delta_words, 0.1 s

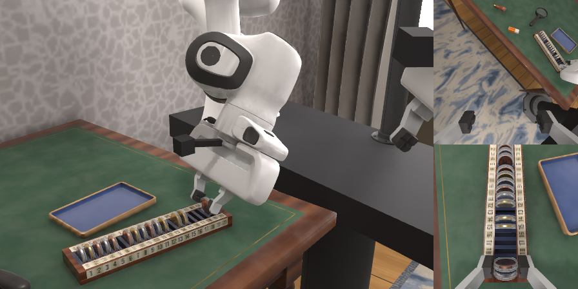R -16 391 711, -45 83 -32, -58 0 81, 31. L 189 182 398, -59 81 3, -12 -13 98, 80. Camera 435, 0 38 92, 100 0 0

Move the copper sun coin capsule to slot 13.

R up 12 near 1 tipaway 0 close 6
